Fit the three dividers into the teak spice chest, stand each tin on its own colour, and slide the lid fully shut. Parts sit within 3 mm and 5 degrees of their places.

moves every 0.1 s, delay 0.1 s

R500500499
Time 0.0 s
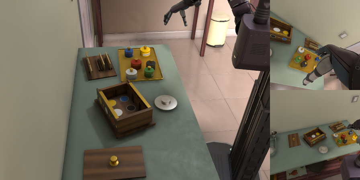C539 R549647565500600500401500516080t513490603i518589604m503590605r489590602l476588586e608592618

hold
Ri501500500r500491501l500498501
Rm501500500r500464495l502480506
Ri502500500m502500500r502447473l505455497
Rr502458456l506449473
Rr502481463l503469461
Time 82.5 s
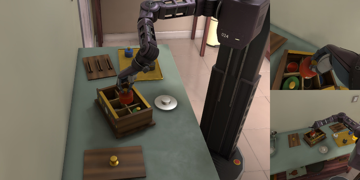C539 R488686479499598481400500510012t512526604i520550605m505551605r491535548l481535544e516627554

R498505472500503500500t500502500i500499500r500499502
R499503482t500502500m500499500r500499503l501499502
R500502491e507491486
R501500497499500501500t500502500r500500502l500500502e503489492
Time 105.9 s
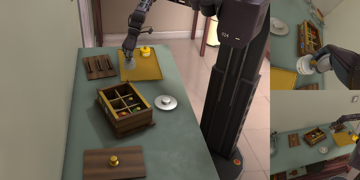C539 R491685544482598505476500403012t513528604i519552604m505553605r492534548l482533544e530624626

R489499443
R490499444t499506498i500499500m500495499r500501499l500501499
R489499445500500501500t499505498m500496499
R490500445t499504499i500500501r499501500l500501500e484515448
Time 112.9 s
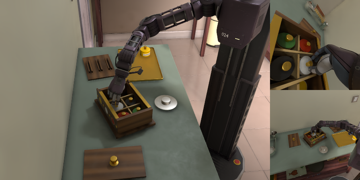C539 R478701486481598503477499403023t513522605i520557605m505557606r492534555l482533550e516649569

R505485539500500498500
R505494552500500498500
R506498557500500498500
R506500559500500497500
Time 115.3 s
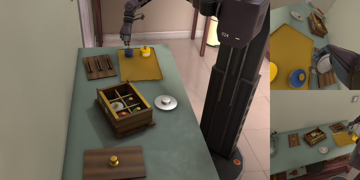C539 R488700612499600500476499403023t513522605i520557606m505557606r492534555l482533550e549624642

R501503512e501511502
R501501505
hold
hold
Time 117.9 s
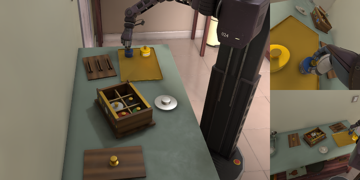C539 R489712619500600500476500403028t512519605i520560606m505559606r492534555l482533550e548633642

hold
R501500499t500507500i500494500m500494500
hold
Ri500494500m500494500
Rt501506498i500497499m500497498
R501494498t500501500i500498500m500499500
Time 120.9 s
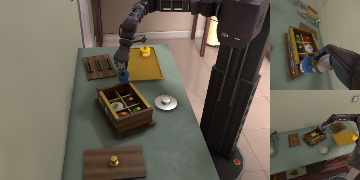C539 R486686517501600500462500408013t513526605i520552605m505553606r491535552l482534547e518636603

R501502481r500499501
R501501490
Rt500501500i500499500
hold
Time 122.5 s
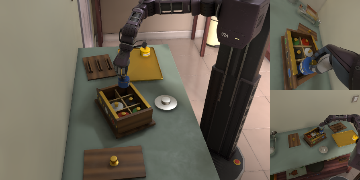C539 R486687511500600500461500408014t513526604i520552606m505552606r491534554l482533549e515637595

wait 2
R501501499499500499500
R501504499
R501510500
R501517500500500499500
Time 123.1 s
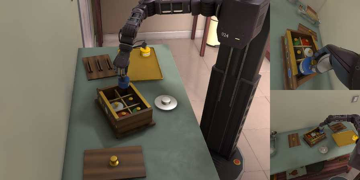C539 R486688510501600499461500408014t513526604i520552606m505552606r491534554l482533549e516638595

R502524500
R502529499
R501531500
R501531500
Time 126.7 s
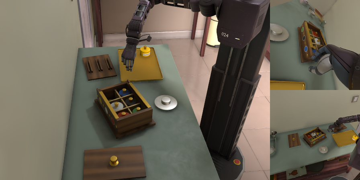C539 R495695545495600500475498403022t513522604i520557606m505557605r491534556l482532550e528627623

R517500558501491503500e531474533
R517500557501491503500e533480530
R516501557501491503500
R516501557501491503500
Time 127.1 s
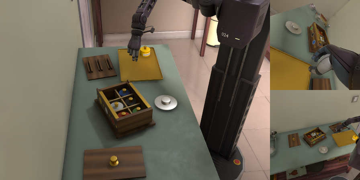C539 R500696566491600500485498401022t513522604i520557606m505557605r491534556l482532550e538619633

R516500557501491503500
R516500556501491503500
R516502556501492503500
R517503556501492503500
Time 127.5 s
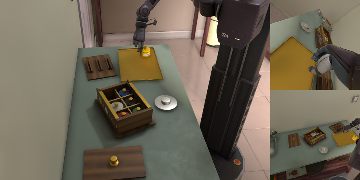C539 R507696592486599499498499400022t513522604i520557606m505557605r491534556l482532550e558618647

R516506555501492503500
R515509553501493503500
R513511547501494502500
R510510538501495502500
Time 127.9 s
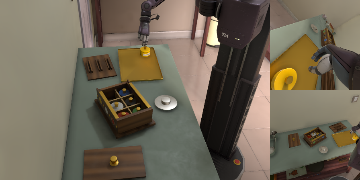C539 R512699611482598498506499400022t513522604i520557606m505557605r491534556l482532550e569622651

R507509527
R505506517
R503503508501499500500
R501501503
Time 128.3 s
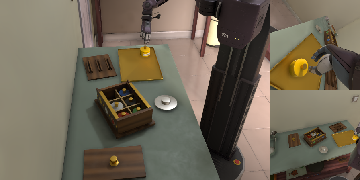C539 R515702622481598498510500401022t513522604i520557606m505557605r491534556l482532550e575626653

hold
hold
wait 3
R499499497
R499499496
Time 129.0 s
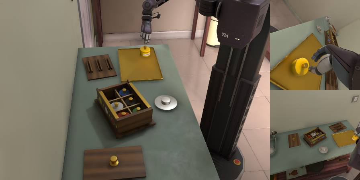C539 R515702623481598498511500401022t513522604i520557606m505557605r491534556l482532550e575626652

hold
R500500498
hold
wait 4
R501508500t500497500i500503500m500503500
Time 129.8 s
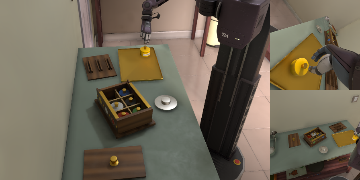C539 R514702622481598498511500401022t513522604i520557606m505557605r491534556l482532550e575626652

R502516502
R501520502
R501520501
R501516499
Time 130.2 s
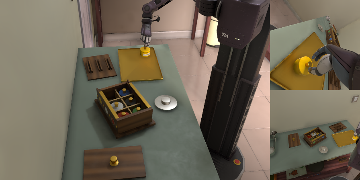C539 R515708623481598498511500401028t512519604i520560606m505560605r491534556l482532550e574630652

R501511499
hold
R500501499
hold
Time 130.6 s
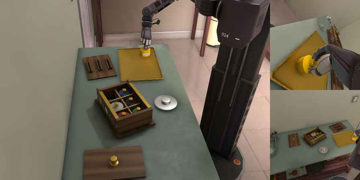C539 R515712623481598498511500401028t512519604i520560606m505560605r491534556l482532550e573633652

hold
Rt500506500i500494500m500495500
hold
Ri500494500m500495500
Rm500499500
Rt501507498i500496499m500497499r500500499l501501499
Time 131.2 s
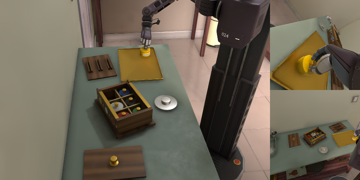C539 R515712623481598498511500401017t513525605i520553606m505555605r491534556l482532550e573633652

Rt501512497i499494498m500494498r500500497l501500498
R500498498t501515495i499493497m499492497l501500498
R500490498t501513496l501500498
R500479498500501500500i499494498m499492497r500500498l501500498
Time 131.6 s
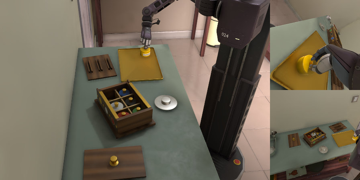C539 R515712623481598498511500401012t513528604i519550604m505554605r492534553l483533548e573632652

R501464498500502500500r500500498
R500454497500502500500r500500498l500500498e509472501
R497449489500502500500e505470500
R493452478500503500500t500511496i500496499r500500498l500500498e500471498
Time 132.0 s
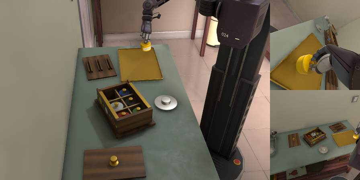C539 R515697623481598499508500400011t513528604i519549604m504554605r492533551l483533546e577622653

R487466463500504500500t500510497m501493498r500500498
R482482452500504500500t499509497i500497499r500501498l500501498
R479493445499504500500m500494497
R479498444499504500500t499507498i499498500m500495498r500501499
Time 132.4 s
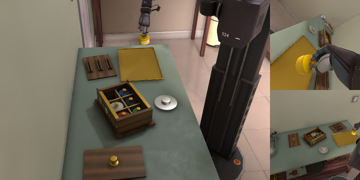C539 R509685608481598500503500400011t513528604i520549605m506554606r492534549l482533544e569615650

R480499444500504500500t499505499i499499500m500496498r500501499l500501499
R480499444500504500500m500495498
R480500443500504500500m500496499r500501499
R480500443499504501500t500504499i500500499r500501500l500500501
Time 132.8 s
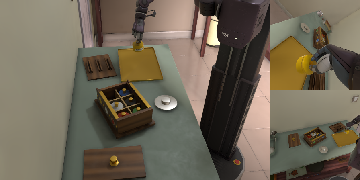C539 R501685586481598501498500400013t512527604i520550605m505554605r492535548l482535543e553613643

R480499443499504501500t500503499i500501500m500497499r500500501
R480499443500505500500t500502499m500497499r500500502l500499502
R480499444500505500500t500503499m500496498r500499502
R480499443500505500500t500506499i500498500m500495498
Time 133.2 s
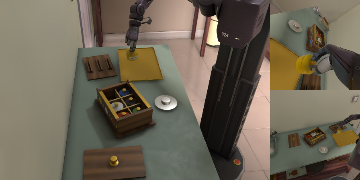C539 R494685567481598502493500400014t512526604i520551605m506554606r492535549l482534544e541615635

R479499444500505501500t500509498i500496499m500494498r500500499l501501500
R479499444500505501500t500511497m499494498l501501499
R479499444500504501500t500508497i499498499m499495498
R480498444500504501500t500505498i499499499m500496498r499501499l500500499
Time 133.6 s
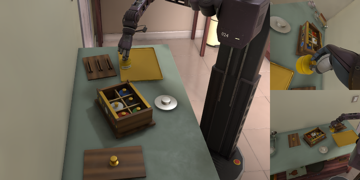C539 R484685542482598503486500401012t512527604i520550605m505554605r492535549l482535544e525630618

R480498444500504501500t500503499i499500500m500497499
R480499445500504501500t500505499i500499500m500495498r500500501l500500501
R481500447500503500500t500510497i500497499m500493497r500500501
R483501451500503501500t501512496i500495498m500492497r500500499l500500499
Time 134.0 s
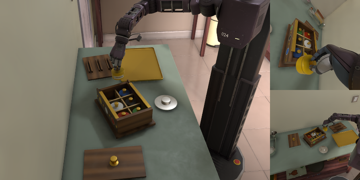C539 R477685523482598504481500402013t512526604i519551605m505554605r491536548l482534544e518639603

R486502459500502501500t501511497i499496499
R489503467500502501500
R493502479t500510497r500501499
R496501487t500509497i500498499m500494498l500501500
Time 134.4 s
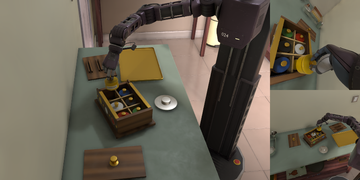C539 R471687505482598504478500402012t513527604i520550605m505554605r491535548l482534543e515645584

Rt500507498m500495498
R501499498t499505499i500499500m500496499
Rr500499501l501499501
hold
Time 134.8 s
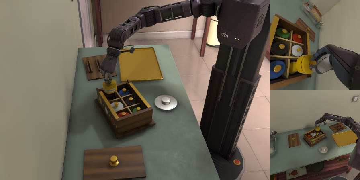C539 R470687502482598504478500403013t512527604i520550605m506554605r492536547l481535543e515646580

Rt500504499i499500500r500499502
Rt500503499i500501500m500497499l500500501
Rt500502499r500500502l500499502
R502499502t500501500m500498499r500499503l500499502
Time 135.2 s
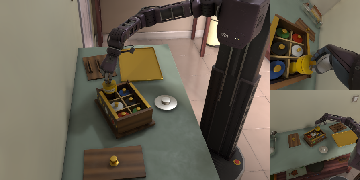C539 R470687502482598504478500403014t512526604i520551605m506554606r492535549l482534544e515646580

Rl500499502
R502498502t500503499i500499500m499497499
hold
Rt500503499m500498499
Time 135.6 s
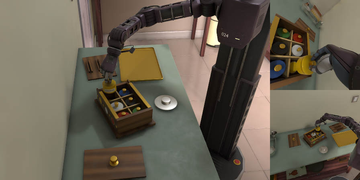C539 R470687502482598504478500403015t512525605i520551605m506554605r492534552l482533547e515646581

hold
R502499500t500506499i499498499m500497499
Rm500496498r500501499l501501499
Rt500507498r500501498
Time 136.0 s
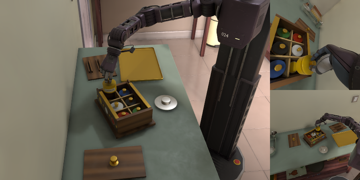C539 R470687502482598504478500403014t512526604i520551605m505554605r492534552l482533547e515646581

Rt500505499m500496499
Ri500499500l500500499
Ri500498500
Rt500504499i500499500m500497499
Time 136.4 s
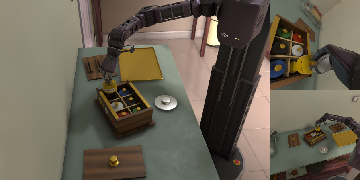C539 R470687502482598504478500403014t512526605i520551605m506554605r492535550l482534545e515646581

Rt500503499l500500501
R503500499502500502500t500502499m500498499r500500501
R504502498505500505500i500500499r500499502l500500502
R504507498505500505500t500502500r500499502e499498497
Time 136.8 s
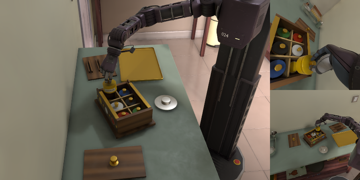C539 R470687502481598505478501403014t512525604i520551605m506554605r492535550l482534546e515646581

R503513499t500503499
R501520501t501508498i500498500m500496498
R501527501t501511497i499496500m499494498r500501498l500500498
R502531500t501512497i499495499m499493498r500500498
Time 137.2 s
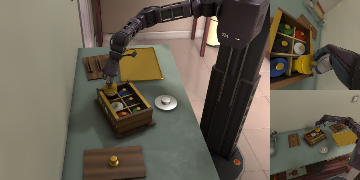C539 R470694502477597509477504403013t513526604i520551605m506554605r492534552l482534547e515648579

R502531500t500510497r500500498
R502526500t500507498i500497499m500495498r500500498l501501498
R502520500t500504499i500499500m500496499
R502513500t499503499m500497499r500501499
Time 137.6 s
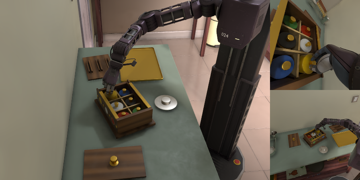C539 R470706502477597510478504403012t513527604i520550605m505553605r492534549l482534545e517652578

R502507500t499503499i500500499r500501501l500500501
R501502500t499502500m500498499r500500502l500499502
Ri500501500l500499502
Ri500500501r500499502l500499502
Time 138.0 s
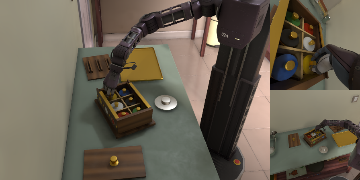C539 R470709502477597509478504403014t512526604i520551605m505554606r492535550l482534545e517653577

Rt500504499i500498500
Rt500503499i500498500
Rt500502499
Ri499500500r500500501l500500501
Rt500501500
Rm500499500r500500501
Rr500500501
Ri501500500l501500501
hold
R502500500
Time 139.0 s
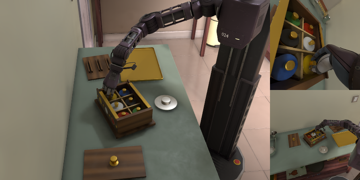C539 R470709502477597509477504403014t512525605i520551605m505554606r492534553l483533549e517653577

Rt500501500m500499500
Rt500499500i499500500m500501500l499500499
R501500500t500497500i499503500m500503500
Rt500496500i499505500m500504500
Ri500505500
Rm500501500r500500501l501500501
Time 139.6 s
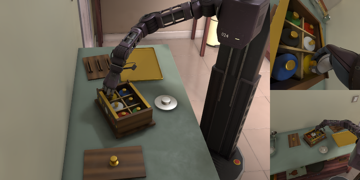C539 R470709502477597510478504403021t512522605i519554605m505557606r492534553l481533548e517653577

Rm500499500l501500502
Rr500500502
R502494500
R502486500
R501477500t500501500
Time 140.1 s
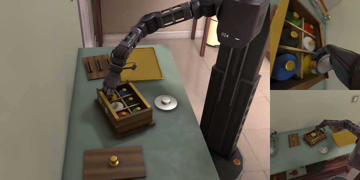C539 R470709502477597509478504403023t512521605i519556605m505557606r492534555l482533550e517653577

R501471500
R502471501
R502474501
R502481500
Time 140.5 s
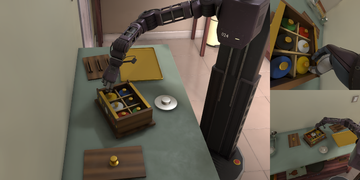C539 R470697502477597509477504403022t512522605i519556605m505557606r492534555l482533550e515648579

R501486499
R501493500
hold
hold
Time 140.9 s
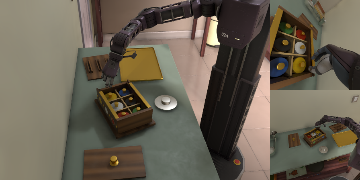C539 R470693502477597509477504403022t512522605i519556605m505557606r492534555l482533550e515647579

hold
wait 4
R502499501 B501501500
R502499502 B502502500
R501499503 B502502500
